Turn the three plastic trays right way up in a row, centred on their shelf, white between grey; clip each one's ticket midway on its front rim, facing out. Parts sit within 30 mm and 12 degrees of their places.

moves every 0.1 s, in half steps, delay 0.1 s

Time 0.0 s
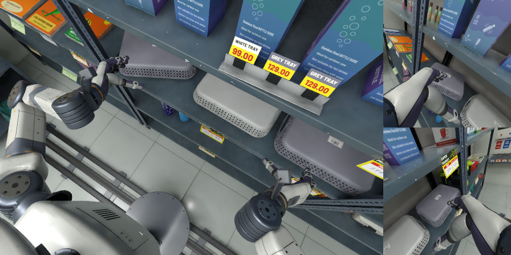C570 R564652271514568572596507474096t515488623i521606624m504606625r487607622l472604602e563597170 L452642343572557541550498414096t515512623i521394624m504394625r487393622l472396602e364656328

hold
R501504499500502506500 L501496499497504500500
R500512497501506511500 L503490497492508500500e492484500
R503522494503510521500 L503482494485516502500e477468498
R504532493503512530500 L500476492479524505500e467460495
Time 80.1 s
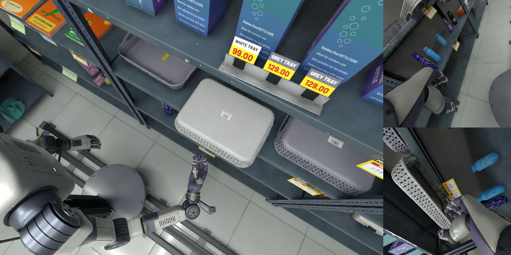C570 R504729287487421560547549574045t515517624i521577625m504577625r487577622l472579609e422731218 L361779317508599509404510474040t515481624i521425626m504426625r488425622l473423609e265701277

hold
hold
hold
hold
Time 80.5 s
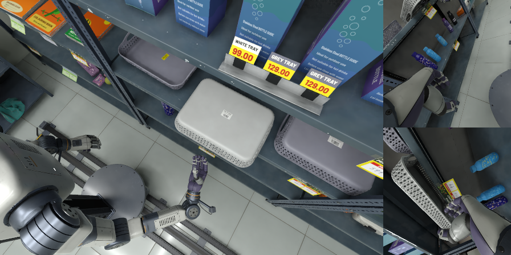C570 R504729287487421560547549574045t515517624i521577625m504577625r487577622l472579609e422731218 L361779317508599509404510474040t515481624i521425626m504426625r488425622l473423609e265701277

hold
hold
R509500517501500499500
R522498536506500497500
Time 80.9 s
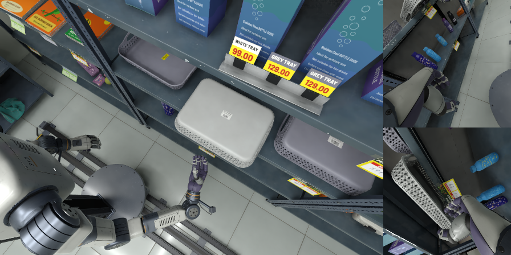C570 R504729287487421560547549574045t515517624i521577625m504577625r487577622l472579609e422731218 L361779317508599509404510474040t515481624i521425626m504426625r488425622l473423609e265701277

R537496560510500495500
R545492573511500494500
R540474566515500492500
R529454545517500491500
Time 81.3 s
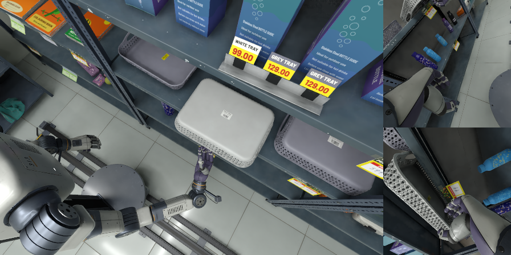C570 R512728299484418555548542577045t515517624i521577625m504577625r487577622l472579609e431730229 L361779317508599509404510474040t515481624i521425626m504426625r488425622l473423609e265701277

R517438529518500489500
R512434519518500489500
R509444514517500491500
R508460510512500492500
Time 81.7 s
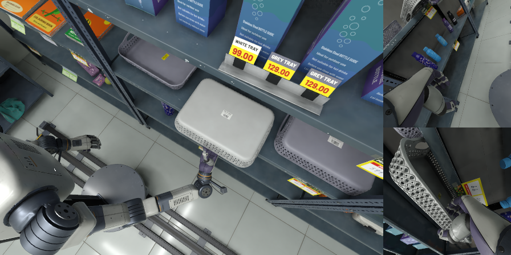C570 R515715304477413544551528581045t515517624i521577625m504577625r487577622l472579609e437728237 L361779316508599509404510474040t515481624i521425626m504426625r488425622l473423609e265701277

R503478506
hold
hold
hold
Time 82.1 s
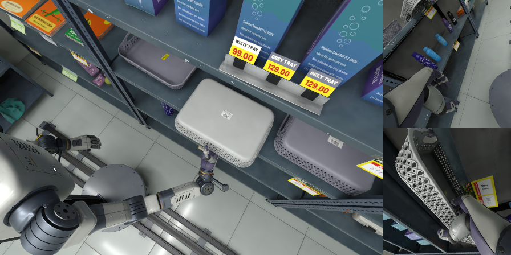C570 R516711305475412541552523582045t515517624i521577625m504577625r487577622l472579609e438728240 L361779317508599509404510474040t515481624i521425626m504426625r488425622l473423609e265701277

hold
Rt500505500i500495500m500495500r500495500l500495500
hold
Rt500505500i500495500m500495500r500494500l500495500
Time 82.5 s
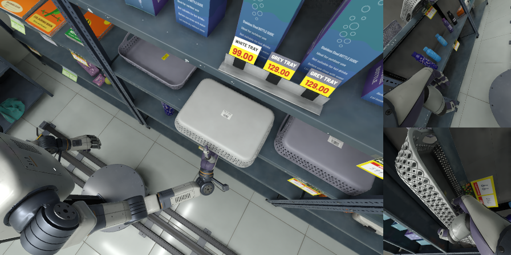C570 R516711305475412541552524582040t515519624i521574625m504575625r487575622l472577609e438728240 L361779317508599509404510474040t515481624i521425626m504426625r488425622l473423609e265701277

Rt500504500i500495500m500495500r500494500l500495500
Rt500504500i500495500m500495500r500494500l500495500
Rt500504500i500495500m500495500r500494500l500495500
Rt500504500i500495500m500495500r500494500l500495500
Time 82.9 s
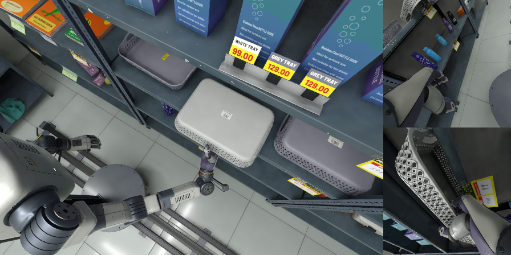C570 R516712305475412541552524582029t515524624i521568625m504568625r487568622l472570609e438728240 L361779317508599509404510474040t515481624i521425626m504426625r488425622l473423609e265701277

Rt499504500i500495500m500495500r500494500l501495500
Rt499505500i500495500m500495500r500494500l501495500
Rt500505500i500495500m500495500r500494500l500495500
Rt500505500i500495500m500495500r500494500l500495500
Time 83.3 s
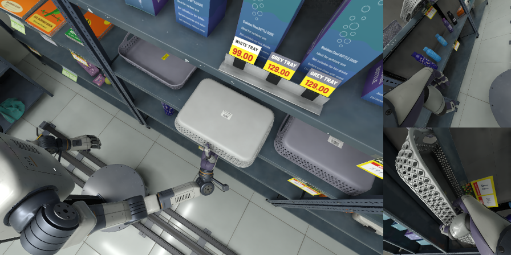C570 R516712305475412541552524582018t515529625i521562625m504562625r487560622l473564609e438728240 L361779317508599509404510474040t515481624i521425626m504426625r488425622l473423609e265701277

Rt500505500i500495500m500495500r500494500l500495500
Rt500505500i500495500m500495500r500494500l500495500
Rt500505500i500495500m500495500l500495500
Rt500505500i500495500m500495500r500497499l500495500
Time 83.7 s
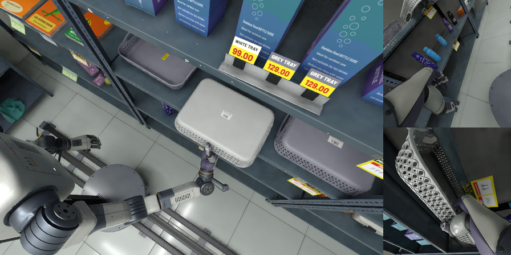C570 R516711305475412541552524582006t515535625i521556626m504556626r487553622l472558609e438728240 L361779317508599509404510474040t515481624i521425626m504426625r488425622l473423609e265701277

Rt500502500m500497500r500497499l500495500
Rt501512495i500495497m500498498l500496500
Rt503524490i499490495m500496497r501496498
Rt504532484i499486493m500493496r501495498
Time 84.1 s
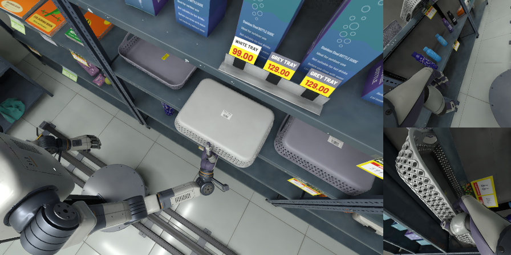C570 R516711305475412541552524582000t515538624i521552625m504553625r487552622l472552609e438728240 L361779317508599509404510474040t515481624i521425626m504426625r488425622l473423609e265701277

Rt504530485r501494497l501498499
Ri498485493m501492496
hold
hold
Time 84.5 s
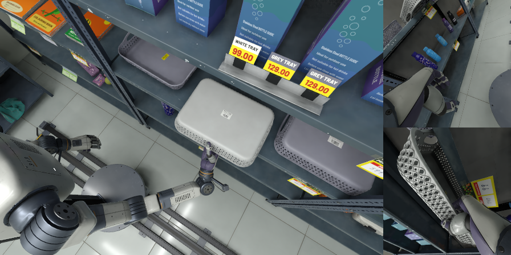C570 R516711305475412541552523582000t515539624i521552625m504552624r487552622l472552609e438728240 L361779317508599509404510474040t515481624i521425626m504426625r488425622l473423609e265701277

hold
R495494493508498497500
R489484482515498492500
R483472471525500487500
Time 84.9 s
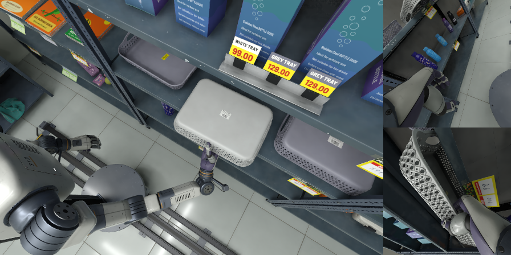C570 R515711304474411538552520583000t515540624i518552625m505552624r487551621l472551609e438728241 L361779317508599509404510474040t515481624i521425626m504426625r488425622l473423609e265701277

R477462463530500481500
R471450458526498475500t503529486i501483492m500494497r501498499
R468440452518498468500
R466434445508498461500t499529486m500497499
